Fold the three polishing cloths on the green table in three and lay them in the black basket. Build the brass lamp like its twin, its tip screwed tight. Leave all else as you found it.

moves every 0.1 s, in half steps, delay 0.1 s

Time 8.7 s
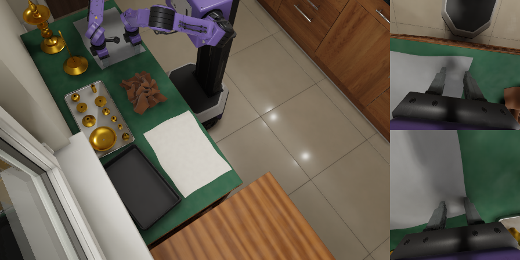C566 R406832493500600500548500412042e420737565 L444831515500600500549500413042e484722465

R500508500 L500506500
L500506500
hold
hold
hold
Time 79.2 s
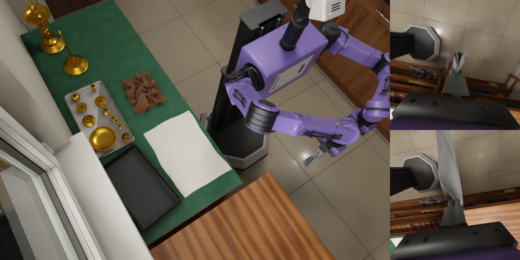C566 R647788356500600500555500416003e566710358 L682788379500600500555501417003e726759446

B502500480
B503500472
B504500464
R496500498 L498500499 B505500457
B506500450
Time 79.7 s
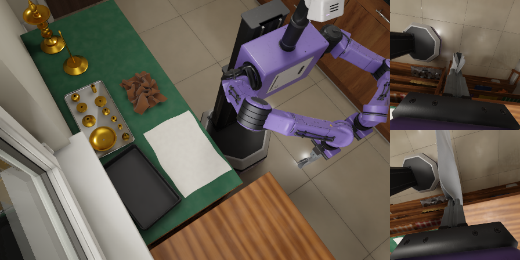C566 R640788353500600500548500413003e559710360 L676788373500600500549500413003e725759436

B506500444
B507499438
L499500497 B508499432
R498498501500502500500 B509499427
B509499423
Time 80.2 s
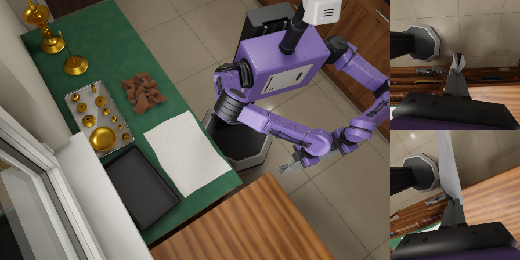C566 R618788344500600499530499405003e540710368 L658788357500600500530500405003e718759409

B509499420
L498498502 B510499416
B510499413
B510499411
B510499410
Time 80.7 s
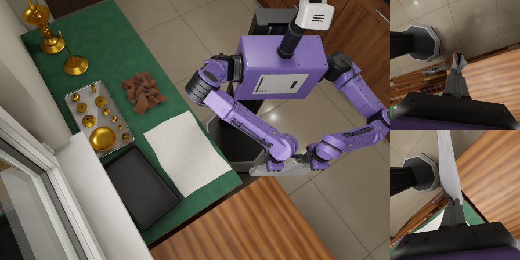C566 R586787340500600500501500400003e518710385 L627788341500600500502500400003e700758373

B511499409
B511499409
L500500500 B510499411
B510499412
B510499414
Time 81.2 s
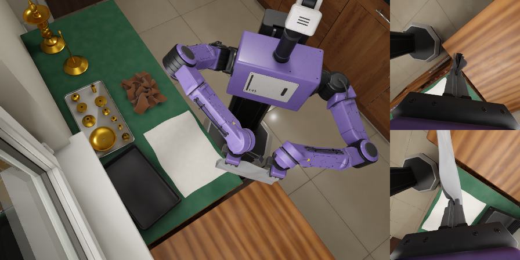C566 R550788346500600500470500405003e500710410 L590788334500600500471500404003e669758342

B510499417
B509499421
R500500500 B508499425
B508499429
B507499435
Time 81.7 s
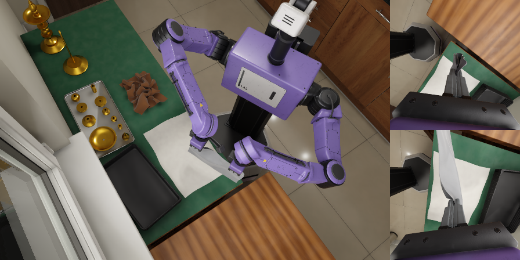C566 R521788362500600500444500417003e491710437 L555788338500600500445500417003e634758324

B507499441
R501500499 B506499447
L503500500 B506499453
B504499461
B503499468
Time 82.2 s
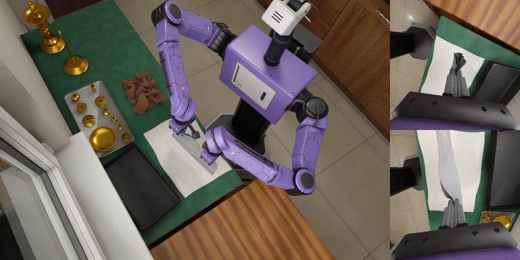C566 R504788377500600500428500430003e490710457 L533788347500600500429500430003e607758317

B502499476
L503498500 B502499483
R502500497 L502500497 B501499491
L502500497
hold
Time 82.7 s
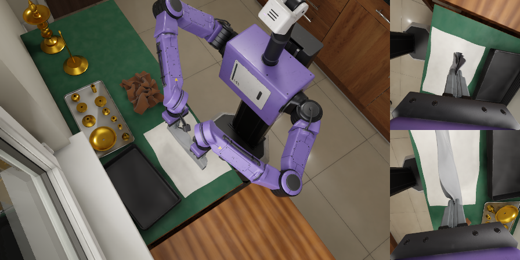C566 R498788384500600500423499436003e490710464 L525788352500600500424500435003e596758316

hold
hold
R499500502
hold
hold
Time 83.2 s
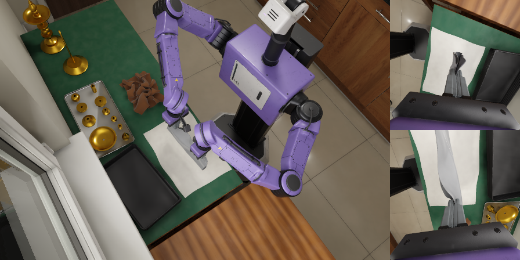C566 R498788384500600500423499436003e490710464 L525788352500600500424500435003e596759316

B500500500
hold
hold
hold
hold
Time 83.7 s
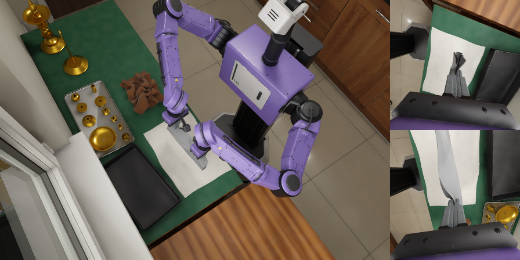C566 R498788384500600500423499436003e490710464 L525788352500600500424500435003e596759316

R482500488498500503500 L482500488498500503500
R459500472494500508500 L459500472493500507500
R431500452489500512500 L431500452489500512500e467518516
R414502438487500515500 L414500438486500517500e458526522
R404502431483498518500 L406502433485500519500e461518522
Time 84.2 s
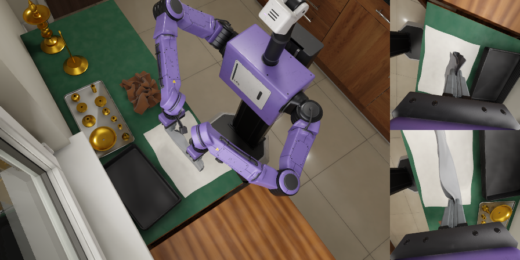C566 R493788380496600497423495436003e490711462 L519788348497600497424496436003e594759317

R403500429485498519500 L405500430484500520500e463516523
R405498430484498520500 L407500431482500522500e457518527
R409498430484500520500 L408498429482500522500e461526529
R408500429482500519500 L408500429482500522500e458524532
R409502428481500521500 L407502427482500522500e460520533
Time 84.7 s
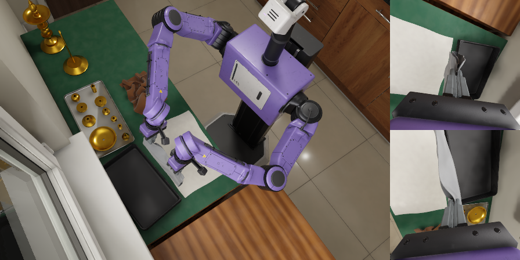C566 R472788365483598486425479437003e490716454 L499788333484598486425479437003e584764323

R408504425481500521500 L408504425480500522500e461510532
R410506423482500522500 L410506423480500522500e465500529
R416508425482500522500 L416506425480500522500e469496527
R423508432482500522500 L422508430481500524500e474496523
R435512443482500519500 L434510440484500520500e478496521
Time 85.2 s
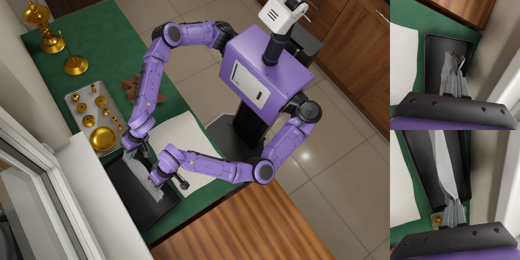C566 R452789349470592475430461441003e490724442 L479789317470592474430461441003e575765330

R447516454484500516500 L445514453486500517500e482498519
R456526462489500512500 L454524464489500512500
R464536468 L461536468492500509500
R469546471497500505500 L468544473495500507500
R475552476497500505500 L475550476497500505500
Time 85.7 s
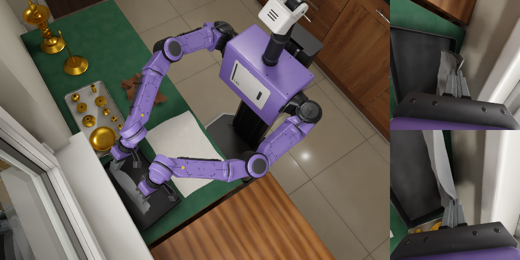C566 R440793339460586467434448445003e491734435 L467794307461586466435448445003e570764335

R482550483 L482548483
R491544492 L491546492
R500538500498500499500 L500538500
R507534505501500498500 L507534505501500498500
R512532511502500497500 L510530510e508524496
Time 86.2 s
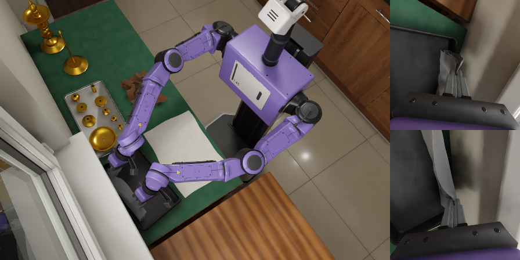C566 R436804335459584466435446446003e491742430 L463804303459584465436446446003e568766338

R515530513503500495500 L514530515505500496500
R518528517503500495500 L519530518505500496500
R522528520505500493500 L524528519505500493500
R529528522506500495500 L527528521505500493500
R532528524506500495500 L529528525505500493500
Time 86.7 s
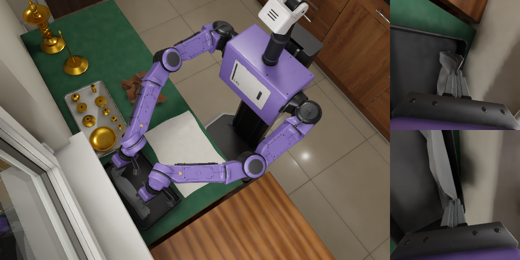C566 R440811338461586468434450445003e490742432 L467811306461586467434449444003e571771336

R531528526505500493500 L531528526506500495500
R530528528505500493500 L531530526506500495500
R529528525505500493500 L532530524506500495500e521528488
R529530525506500495500 L529532525506500492500e518528495
R530532523506500495500 L529532525506500492500
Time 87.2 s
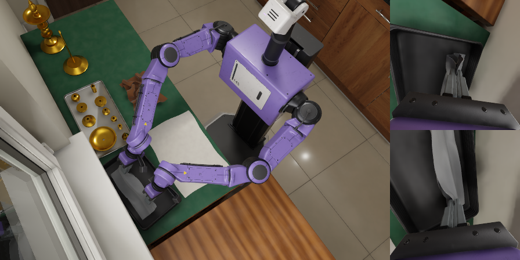C566 R446817344465589471432455443003e487740436 L473817312465589471432454442003e576775333

R529532525506500492500 L527532524506500492500
R526532523506500492500 L526530523505500493500
R524530521506500492500 L525530520506500495500
R524528519507500493500 L521528519507500493500
R519526518506500495500 L520526516507500493500
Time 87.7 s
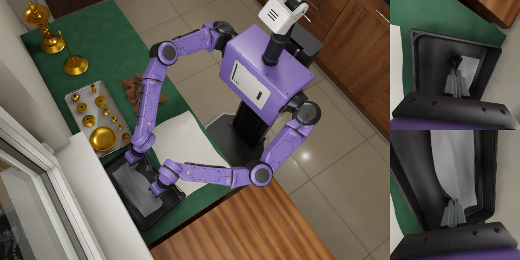C566 R452824348470592475429461441003e486740438 L479824317470592474430460441003e579780331

R515522513506500495500 L515520513505500493500
R510516510503500495500 L510516510503500495500
L507508505
L503504502
hold
